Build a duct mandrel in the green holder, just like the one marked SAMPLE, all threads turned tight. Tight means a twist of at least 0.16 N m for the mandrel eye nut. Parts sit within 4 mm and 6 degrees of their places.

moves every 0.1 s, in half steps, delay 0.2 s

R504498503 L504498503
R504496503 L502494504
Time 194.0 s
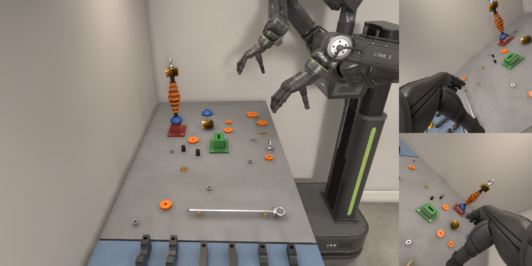C529 R551591541500600500400500503081t513490603i518589604m503590605r489590602l476588586e594524611 L563588442500600500600500497081t513510603i518411604m503410605r489410602l476412586e658560430

R501486502e499488498 L501486502e499488498
R501472502e499474498 L501472502e497474499
R501458502e499458498 L503458501e500458500
R504444503e500450500 L504444503e499450498
R504432503e501444502 L504430503e497446499
R504432503e500442500 L502432504e495444498
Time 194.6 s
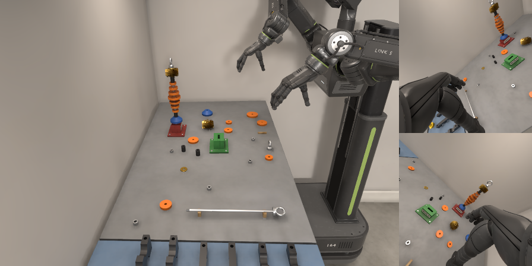C529 R551587541500600500400500503081t513490603i518589604m503590605r489590602l476588586e594520611 L563585442501600500600499497081t513510603i518411604m503410605r489410602l476412586e658557430

R501434502e500442500 L502434504e497442499
R501442502e499444498 L501442502e497444499
R501444502e499444498 L503442501e500444500
R504444503e499444498 L503442501e500444500
R504442503e499444498 L504440503e500444500
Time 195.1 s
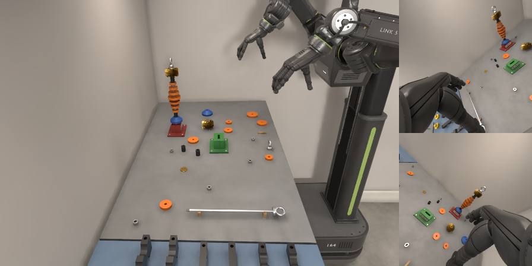C529 R551576541500600500400500503081t513490603i518589604m503590605r489590602l476588586e594509612 L563573443501600500600500497081t513510603i518411604m503410605r489410602l476412586e658545430

R504442503e499444498 L504442503e499444498
R502442504e499444498 L502442504e500444500
R502444504e499444498 L502444504e500444500
R502444504e499444498 L502444504e500444500
R504444503e499444498 L504442503e500444500
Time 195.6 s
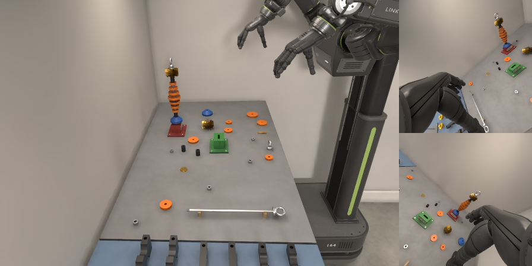C529 R551563541500600500400500503081t513490603i518589604m503590605r489590602l476588586e594497612 L563560442501600500600499497081t513510603i518411604m503410605r489410602l476412586e658534430

R503442501e499444498 L503442501e499444498
R503444501e498444496 L503444501e500444500
R503452501e497446495 L501452502e500444500
R502466504e495456496 L502464504e502456499
hold
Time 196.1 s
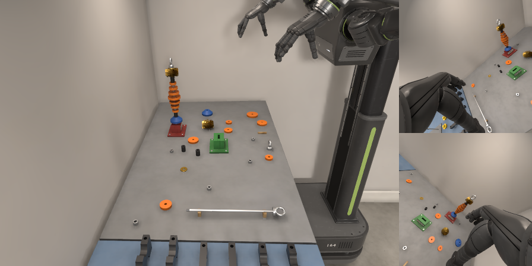C529 R551552541500600500400500503081t513490603i518589604m503590605r489590602l476588586e594486611 L563549442501600500600499497081t513510603i518411604m503410605r489410602l476412586e658523430

hold
hold
hold
hold
B502503500
B506509499
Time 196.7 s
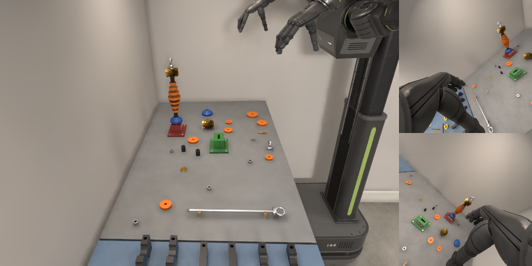C529 R551548541500600500400500503081t513490603i518589604m503590605r489590602l476588586e594481611 L563545442501600500600499497081t513510603i518411604m503410605r489410602l476412586e658517430

B511518499
B516528499
B521536498
B525543497
B529548497
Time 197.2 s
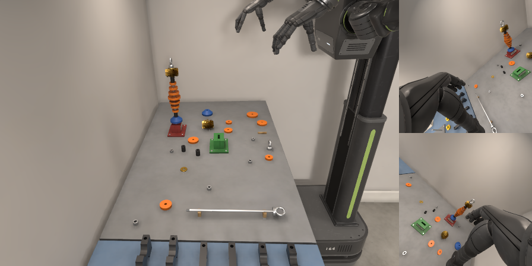C529 R547548536500600499400500503081t513490603i518589604m503590605r489590602l476588586e589481604 L559544437500600500600500497081t513510603i518411604m503410605r489410602l476412586e653517422

R502498499 B531552497
B532554497
B533555496
B532554496
B530551497
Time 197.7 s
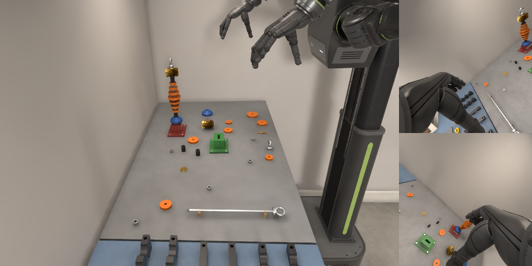C529 R529548509500600500400500505081t513490603i518589604m503590605r489590602l476588586e573481578 L540545410501600500600499496081t513510603i518411604m503410605r489410602l476412586e635517396

B528547498
B525541498
B520534498
B515526498
B510517499
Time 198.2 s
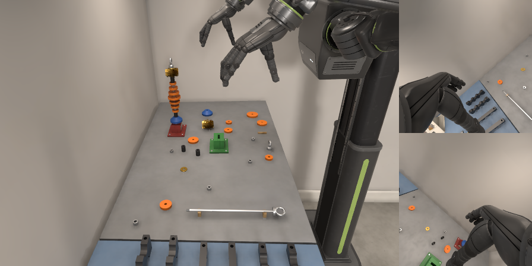C529 R511548484500600500400500506081t513490603i518589604m503590605r489590602l476588586e556480554 L521545385501600501600499494081t513510603i518411604m503410605r489410602l476412586e616517370

B505508499
hold
hold
hold
hold
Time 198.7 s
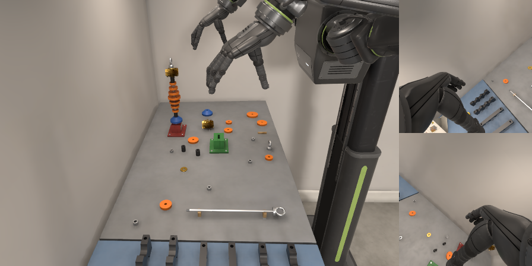C529 R506548477500600500400500506081t513490603i518589604m503590605r489590602l476588586e552480546 L516545378501600500600499494081t513510603i518411604m503410605r489410602l476412586e611517363

hold
hold
Lr500504501
Li501500500m501500500r500524499l501513505
Li502500500r501550481l504539502
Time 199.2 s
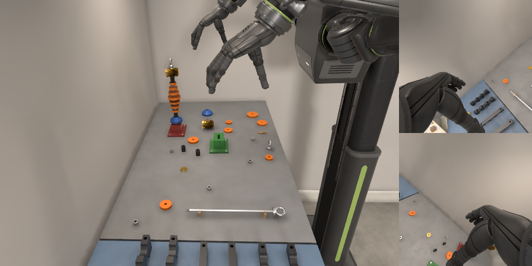C529 R506548477500600500400500506081t513490603i518589604m503590605r489590602l476588586e551481546 L515545378501600500600499494081t513510603i518411604m503410605r489410602l476412586e610517362

Lm502500500r502549460l506553481
Lr502528457l505539461
Ll502516466
hold
Lr500499497
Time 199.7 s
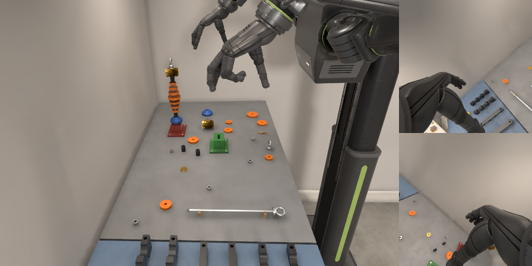C529 R506548477500600500400500506081t513490603i518589604m503590605r489590602l476588586e551480546 L516545378501600500600499494081t513510603i520411604m505411605r491466566l482467569e610517362

Lr500500499l501500498
Ri499500500m500489500r500496501
Ri497500500m500467492r500476499l501487505
Ri496500500m501453473r501450481l504461502
Ri496500500m502462461r502451459l506447481
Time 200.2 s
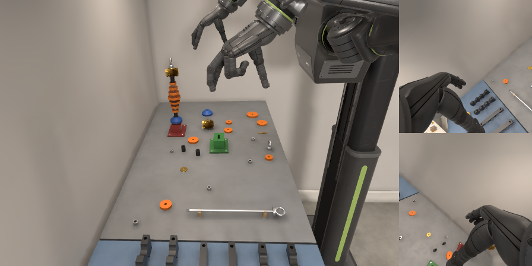C529 R506548477500600500400500506081t513490603i518589604m503587605r489589602l476588586e551480546 L516545378501600500600499494081t513511603i520411604m506411605r491466556l482468552e610517362

Rm502481467r502472457l505461461
Rm501495483l502484466
hold
Rr500501497
R498504513498502501500t500504501i500494501l500501497 L498504508500502500500t500496501i500507501m500504500l500499499
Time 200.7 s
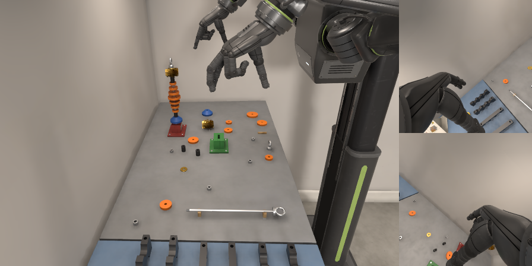C529 R506548477500600500400500506061t513489603i513589604m505537564r491533559l482531556e551480546 L516545378501600500600499494081t513511603i520411604m506411605r491466556l483468552e610517362

R484516534495510503500r500500499 L480520522500510500500t500490501i500513501m500510500
R468532558490518508500t500505501 L463540541500520500500t500489501i500514501m500512500l500499499
R455548584485528510500 L447562557500530500500t500487500i500511500m500512500
R449558599482536512500t500502500 L441580567500538500500t500488500i500511500m500512500
R452562604480540513500e492522552 L443590570501544502500t500488500i500511500m500512500
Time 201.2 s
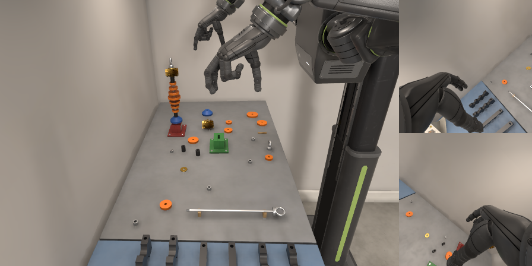C529 R504550481498600498401499510053t513494604i513583605m505537563r491534556l482533551e551481549 L513548381501600500599499490068t513502605i520423606m505420605r491466556l482467551e607519361

R457562601478542514500e492522548 L451594568499548503500t500487500i500511500m500512500
R463562600479542516500 L461598562499550503500i500505500m500505500
R469562597479544516500e479548562 L473598558499550503500t500497500i500503500m500505500
R473562597479544516500e476560568 L482600555500548500500m500501500
R478564597477544517500e478562564 L491600550500548500500t500496499i500504499m500504499r500500499l500500499
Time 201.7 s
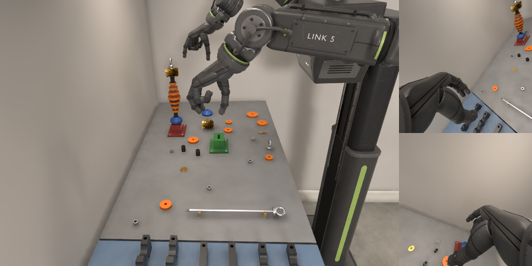C529 R493562500487598485407494537051t513496604i513583605m505537563r491534555l482533550e549486560 L502565393501600500592499461033t513484605i520439606m505437605r491466556l482467550e592529358

R482566596477544517500e484560561 L502602545500548500500t500499500i500501500m500501500l500500499
R487566596477544517500e486574569 L514602538501550502500t500496500i500502500m500502500
R493568595478544514500e489582572 L524600532501550502500t501490498i500504499m500505499r500500498l500500499
R497572599478544514500e495582571 L531600528501548502500t499500500i500499500m500501500r500500501l500500501
R501578602479542516500e503594576 L539598525500548500500t500503500r500500501
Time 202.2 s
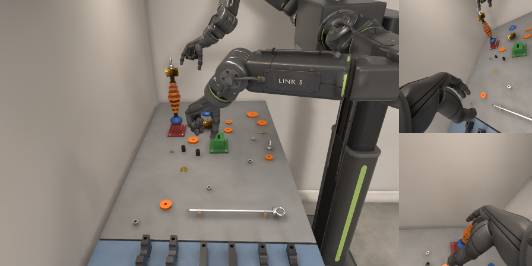C529 R487575519471593476423492564051t513496604i513583605m505537563r491534555l482533550e545498573 L499586403501600500573499432028t513481604i520441605m505440605r491466555l482467550e584538359

R506582606479542516500e515608585 L544598522500548500500
R513588611481540515500e529624591 L551598518500550500500
R520590615482536512500e548628592 L557598517500550500500
R527592615489526508500e568628591 L562598514498550501500
R533592614e587620587 L568600511498550501500
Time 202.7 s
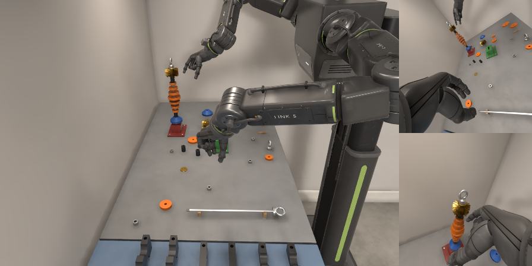C529 R486590539455585474446497584051t513496604i513583605m505537563r491534555l482533550e547518590 L507607407500600500546500411028t513481604i520441605m505441605r491466556l482467550e581543359

R539592613497506504500e601608577 L570606507500548500500e495528503
R544592613e606592565 L573610504500548500500e495542507
R549590610e606572552 L569612501500546500500e490550510
R552590608e597552540 L562608500500540500500
R558592605e590540531 L546596500500528500500
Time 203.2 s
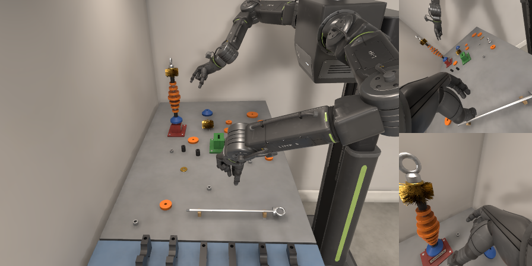C529 R491607559449582474455500590051t513496604i513583605m505537563r491534555l482533550e563541607 L518625409500600500517500401028t513481604i520441605m505441605r491466556l482467550e580549360

R560592602 L532578501500518500500
R561594599 L518548499
R561596594
R559600586e537526505
R552600574e525534500
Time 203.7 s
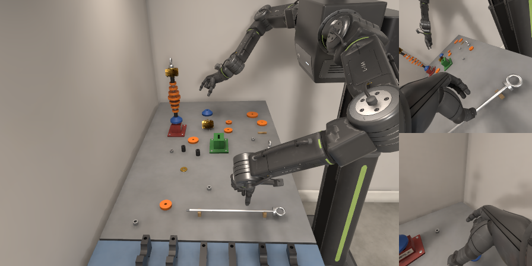C529 R502628582448582474456500590051t513496604i513583605m505537563r491534555l482533550e581549613 L528646409500600501494501400028t513481604i520441605m505441605r491466556l482467550e578559362

R534594554e508544493
R518576533e499546489
R507548517e495532491
R504524507e499520494
hold
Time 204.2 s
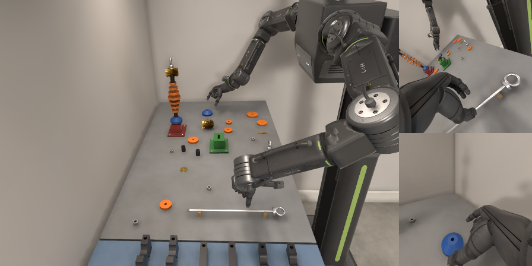C529 R510645595448582474455500589051t513496604i513583605m505537563r491534555l482533550e585556613 L528647409500600500494500400028t513481604i520441605m505441605r491466556l482467550e578559362

hold
hold
hold
hold
R502498499
hold
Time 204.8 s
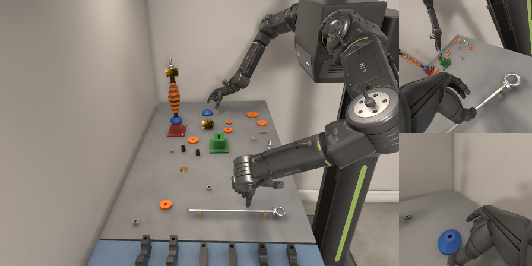C529 R511650597448582474456500590051t513496604i513583605m505537563r491534555l482533550e585559612 L528647409500600500494500400028t513481604i520441605m505441605r491466556l482467550e578559362

R504496500
hold
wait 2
L503518501500502500500
L503538501498504501500
L503552501
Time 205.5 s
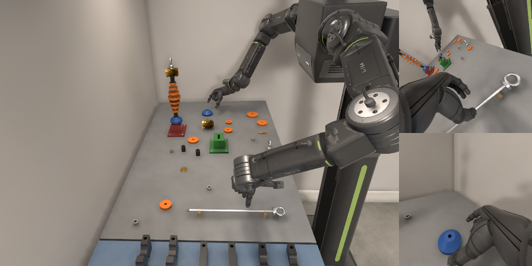C529 R511650597448582474456500590051t513496604i513583605m505537563r491534555l482533550e585558612 L528647409500600500494500400028t513481604i520441605m505441605r491466556l482467550e578559362

L503556501
L503550501500502500500
L503542501
L501526502
hold
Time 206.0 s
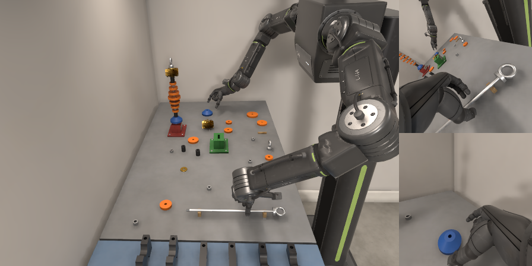C529 R511650597449582474456500590051t513496604i513583605m505537563r491534555l482533550e585558612 L529657409500600500492500400028t513481604i520441605m505441605r491466556l482467550e577565365

L502504499
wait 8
L503500501
L503502501
L503504501
L502504499
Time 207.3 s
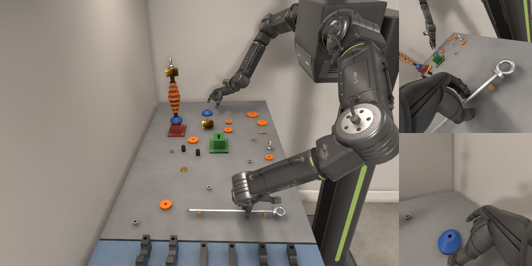C529 R511650597448582474456500590051t513496604i513583605m505537563r491534555l482533550e585558612 L529659409500600500491500400028t513481604i520441605m505441605r491466556l482467550e576568366

L502504499
L502504499
L502504499
L502504499
hold
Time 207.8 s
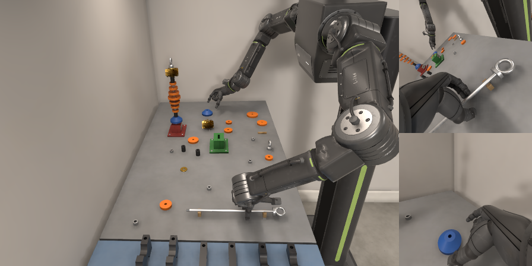C529 R511650597448582474456500590051t513496604i513583605m505537563r491534555l482533550e585558612 L529660409500600500491500400028t513481604i520441605m505441605r491466556l482467550e576569366

L503504501
L503506501
L502500499
hold
Li501499500
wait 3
L501490502t500499500i500501500m500501500
L501482502t500496500i500504500m500505500
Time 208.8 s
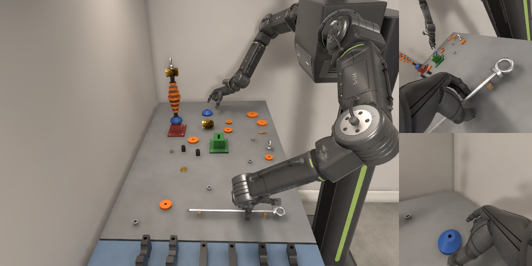C529 R511650597448582474456500590051t513496604i513583605m505537563r491534555l482533550e585558612 L529661409500600500491500400028t513481604i520440605m505441605r491466556l482467550e576569367

L500480500
L502482499t500496500i500505500m500505500
Lt500497500i500505500m500505500
Lt500497500i500505500m500505500
Lt500497500i499505500m500505500
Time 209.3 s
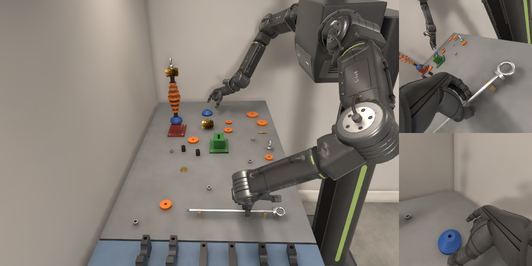C529 R511650597448582474456500590051t513496604i513583605m505537563r491534555l482533550e585558612 L529658409500600500491500400018t513477604i520445605m505446605r491466556l482467550e576567366

L501498502t499497500i499505500m500505500
Lt499497500i500505500m500505500
Lt500496500i500505500m500505500
Lt500496500i500505500m500501500
Lt500499500i500501499m500501499
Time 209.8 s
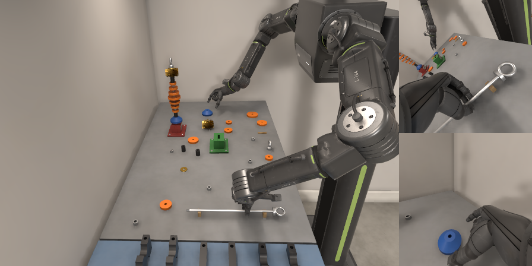C529 R511650597448582474456500590051t513496604i513583605m505537563r491534555l482533550e585558612 L529657410500600500491500400007t512473604i520453605m505454606r491466556l482467550e577567366

Lt501493498i499504498m499505497r500500499l501500499
Lt502486495i498507497m499508496r500500497l501500498
Lt502482493i498510496m499510495
Li498509496l501500498
Lt502482493i498510496m499510495r500500498l501500498
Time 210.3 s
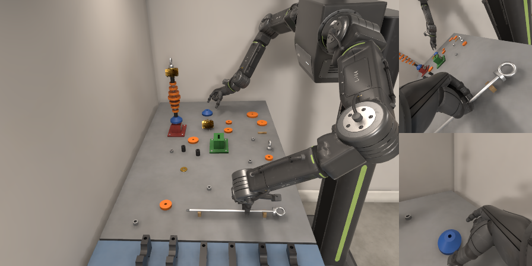C529 R511650597448582474456500590051t513496604i513583605m505537563r491534555l482533550e585558612 L529657410500600500491500400003t513471604i520455605m505455605r491466554l482467549e576567366

Lr500500498
Lr500500498l500500498
hold
Lr500500498l501501501
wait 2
Ll501501502
hold
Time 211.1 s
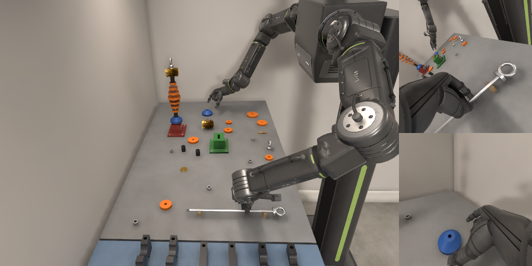C529 R511650597448582474456500590051t513496604i513583605m505537563r491534555l482533550e585558612 L529657410500600500491500400003t513470604i521455605m503455605r492467550l483468547e576567366

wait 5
L502474499499500503500l501502502
L500448500500500504500
L494416506501500513500
L485396515503500521500
L467390532504500532500
L449394548504500537500
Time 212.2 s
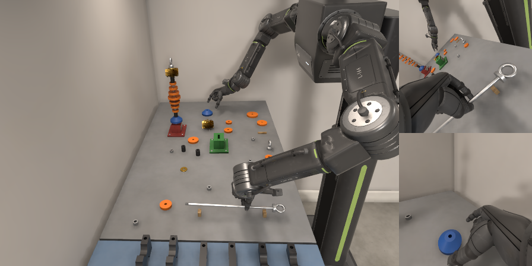C529 R511650596448582474456500590051t513496604i513583605m505537563r491534555l482533550e585558612 L528651410497600500492500400003t513471604i521456605m503456605r492467550l484471550e578562363

L433406564505502543500
L421420577507502546500
L420434587506502549500
L423444592507500551500
L430450597507500551500
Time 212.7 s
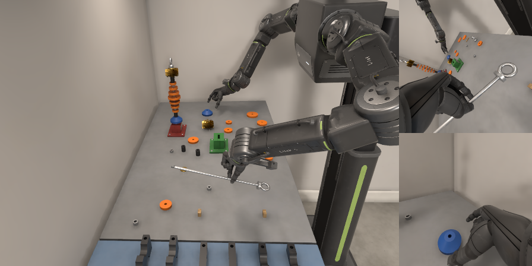C529 R511650597448582474456500590051t513496604i513583605m505537563r491534555l482533550e585558612 L517631419472596502491499400002t513471604i521456605m503456605r492467550l484471550e579554361

L438454603507500551500
L449458608506502552500
L460460613506502552500
L473464617506502552500
L481466620508500552500
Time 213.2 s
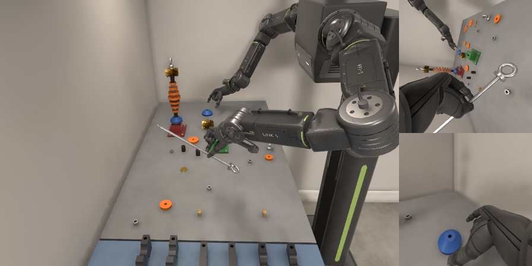C529 R511650597448582474456500590051t513496604i513583605m505537563r491534555l482533550e585558612 L502622436445583505491500400002t513471604i521456605m503456605r492467550l484471550e574563365

L494468622508500552500
L503468622508500552500
L515470624506500552500
L525474625506498552500
L538478627506498552500
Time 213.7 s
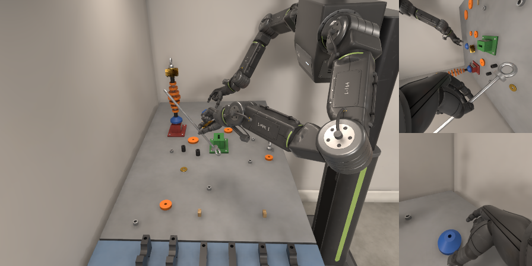C529 R511650597449582474456500590051t513496604i513583605m505537563r491534555l482533550e585558612 L496614463418556509489500401002t513471604i521456605m503456605r492467550l484471550e572583376

L550482628507498551500
L559488629506500549500
L567498627504500545500
L571516621504500541500
L570534607504500537500
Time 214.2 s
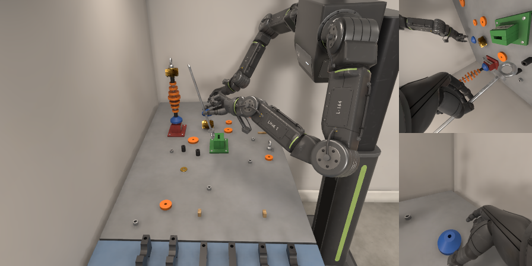C529 R511650597449582474456500590051t513496604i513583605m505537563r491534555l482533550e585558612 L502609488404524511489501401002t513471604i521456605m503456605r492467550l484471550e582606400

L557552583501500527500
L541560555501500518500
L525546529
L513528511
hold
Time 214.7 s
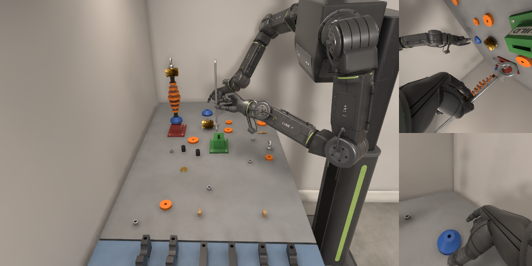C529 R511650597448582474456500590051t513496604i513583605m505537563r491534555l482533550e585558612 L514615509401501511489500401002t513471604i521456605m503456605r492467550l484471550e603614425

hold
hold
hold
L505504504489490497500
L507510508481480494500
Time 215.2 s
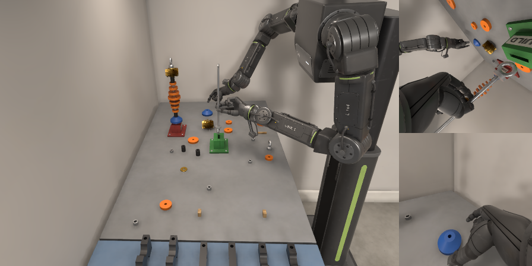C529 R511650597448582474456500590051t513496604i513583605m505537563r491534555l482533550e585559612 L515618510401499511489500401002t513471604i521456605m503456605r492467550l484471550e607614428

L507510508483480493500
hold
hold
hold
hold
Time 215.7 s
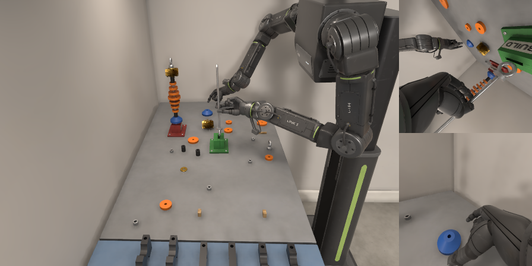C529 R511650597448582474456500590051t513496604i513583605m505537563r491534555l482533550e585559612 L516620512400503501498492400002t513471604i521456605m503456605r492467550l484471550e611614435

L502498499
hold
L503502501499500503500
L504504498
L504506498
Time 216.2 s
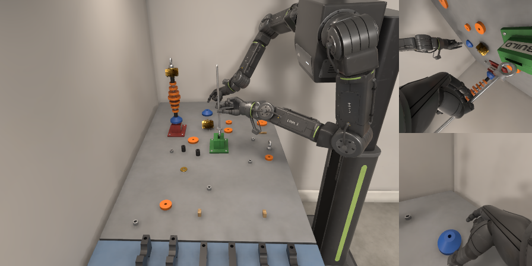C529 R511650597448582474456500590051t513496604i513583605m505537563r491534555l482533550e585559612 L515620512400503501499491400002t513471604i521456605m503456605r492467550l484471550e611614436

L503506496
L501508497
L501508497
L502510499
L502498499
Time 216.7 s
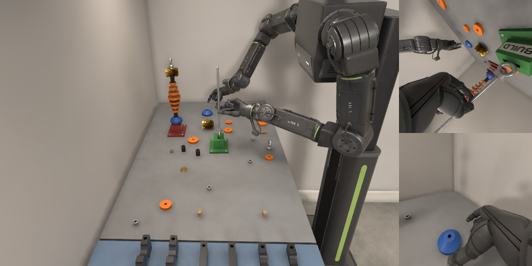C529 R511650597448582474456500590051t513496604i513583605m505537563r491534555l482533550e585559612 L516622512400502501499491400002t513471604i521456605m503456605r492467550l484471550e612613437

hold
hold
hold
L503498496
hold
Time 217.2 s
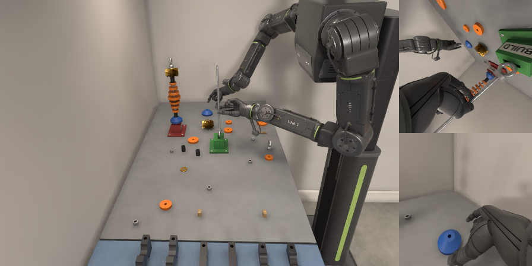C529 R511650597449582474456500590051t513496604i513583605m505537563r491534555l482533550e585559612 L515622512400502501499491400002t512471604i521456605m503456605r492467550l484471550e612613437

hold
L503490496
L503476496
L503472496
L503478496
